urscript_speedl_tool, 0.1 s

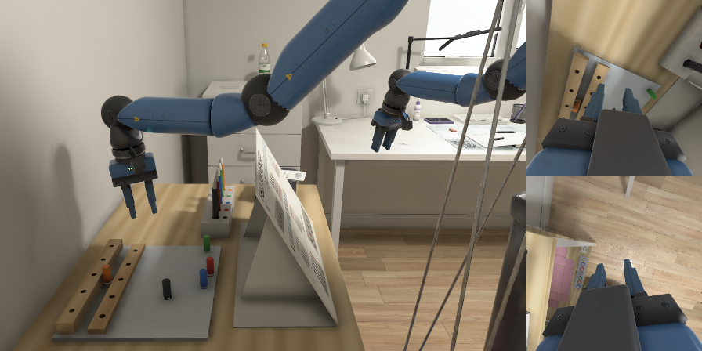R 378 407 1353, -10 95 30, 90 -5 43, 34. L -270 430 918, 13 99 1, 95 -13 28, 36. Base. Camera 1345, 0 35 94, 100 -1 0

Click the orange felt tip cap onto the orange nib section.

speedl(in_tool([0.000, 0.000, 0.000, 0.00, 0.00, 0.00]), a=5) # right
rq_move(162) # right
speedl(in_tool([-0.100, -0.106, 0.021, 0.12, 0.03, -1.23]), a=5) # left
rq_move(158) # left
set_base([0.000, 0.000, 0.00])
